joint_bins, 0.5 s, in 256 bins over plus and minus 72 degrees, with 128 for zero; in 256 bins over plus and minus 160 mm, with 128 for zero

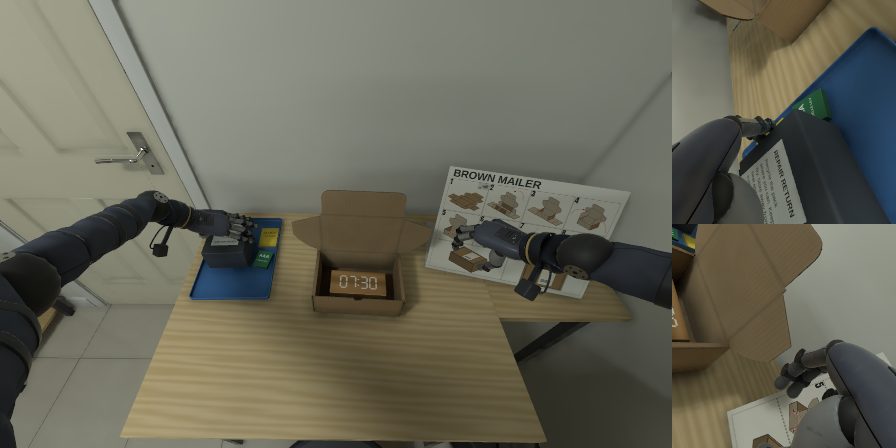R joints 80 79 -108 113 59 -15 11, 508 -308 191, 27 4 -96, 75 61 24, 50, tips 15 14 124, 24 79 125, 6 79 125, -10 40 66, -21 39 59. L joints 64 40 -87 43 129 -52 -107, 644 324 71, 26 5 -96, -13 99 2, 96, tips -8 14 117, 23 -124 115, 4 -121 121, -17 -141 100, -37 -122 87. Torso joints 788. Base. Head 0 48. Camera 128 -1 718, 67 0 -74, 0 -100 0

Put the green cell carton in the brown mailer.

128 128 128 128 128 128 128 133 128 128 128 128 128 128 128 128 128 128 128 128 128 128 128 128 128 128 129 128 128 128 255 145 138 125 126 131 128 128 128 124 131 140 136 133 127 127 128 128 128 128 128 128
